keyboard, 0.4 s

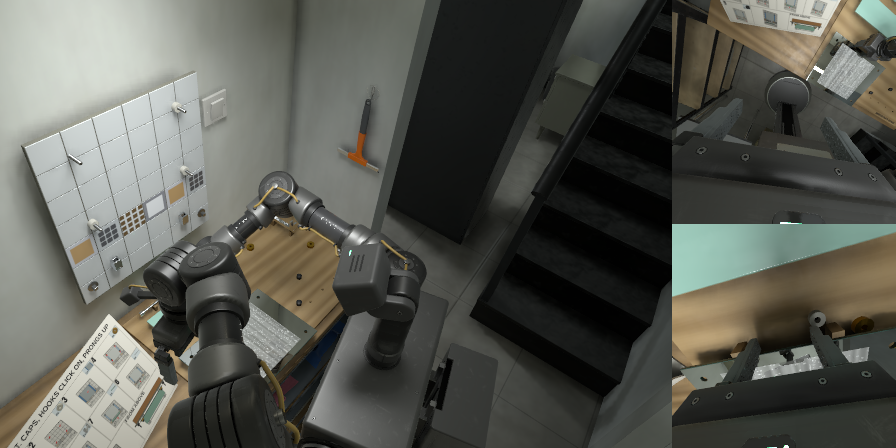R -201 1267 845, 0 100 0, 59 0 81, 70. L -162 790 462, 0 100 0, 36 0 93, 110. Base. Camera 1315, 8 70 71, 99 -12 0

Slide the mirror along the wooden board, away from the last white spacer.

R> d10 r40 s3 x7
